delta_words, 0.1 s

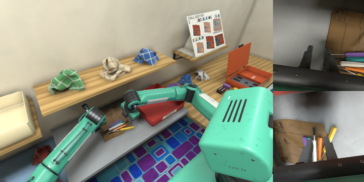R -53 691 622, -13 96 26, 67 28 -69, 27. L -246 694 555, -27 87 41, 84 0 55, 27. Base. Camera 1605, 0 61 79, 100 1 0

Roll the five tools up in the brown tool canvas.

R down 4 near 8 tipnear 4 cw 7 L right 3 down 2 near 14 tipnear 2 tipright 2 B500500500
